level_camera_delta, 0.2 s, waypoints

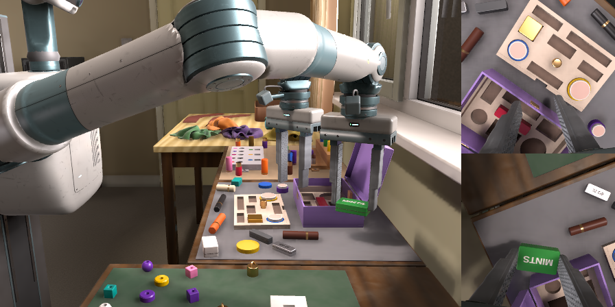R 232 278 753, 0 100 0, -84 0 54, 59. L 137 282 909, 0 100 0, -67 0 74, 50. Base. Camera 1091, 0 23 97, 100 2 0

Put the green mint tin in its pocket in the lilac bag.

R490500550500539500493 L560500600500490500510 B499499501
